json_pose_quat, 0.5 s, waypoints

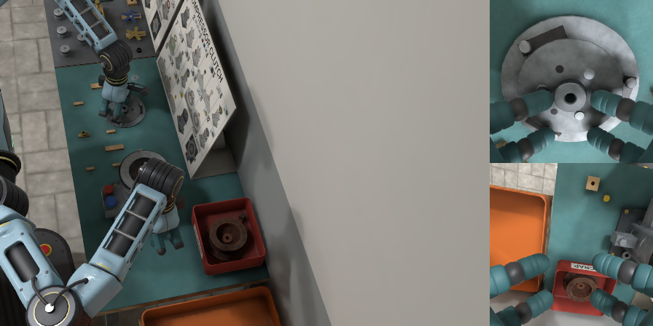R 369 -315 237, 0 0 -100, -9 100 0, 32, tips 19 -24 109, 19 24 109, -19 24 110, -19 -24 109. L 416 208 1, 0 0 -100, -57 -82 0, 28, tips 19 22 109, 19 -22 109, -19 -22 109, -19 22 109. Base. Camera 135 -960 1553, 30 48 -82, 93 -35 13
{"right": {"position": [0.369, -0.315, 0.237], "rotation": [0.001, 0.043, -0.999, -0.001], "gripper": 0.032, "thumb": [0.019, -0.024, 0.109], "index": [0.019, 0.024, 0.109], "middle": [-0.019, 0.024, 0.110], "ring": [-0.019, -0.024, 0.109]}, "left": {"position": [0.416, 0.208, 0.001], "rotation": [0.001, 0.954, -0.300, 0.000], "gripper": 0.028, "thumb": [0.019, 0.022, 0.109], "index": [0.019, -0.022, 0.109], "middle": [-0.019, -0.022, 0.109], "ring": [-0.019, 0.022, 0.109]}, "base": [0.000, 0.000, 0.000]}

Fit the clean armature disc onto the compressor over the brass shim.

{"right": {"rotation": [-0.002, 0.044, -0.999, 0.001], "thumb": [0.019, -0.024, 0.110], "ring": [-0.019, -0.024, 0.108]}, "left": {"position": [0.416, 0.208, 0.000], "gripper": 0.024, "thumb": [0.018, 0.019, 0.109], "index": [0.019, -0.021, 0.110], "middle": [-0.019, -0.013, 0.109], "ring": [-0.019, 0.012, 0.109]}}
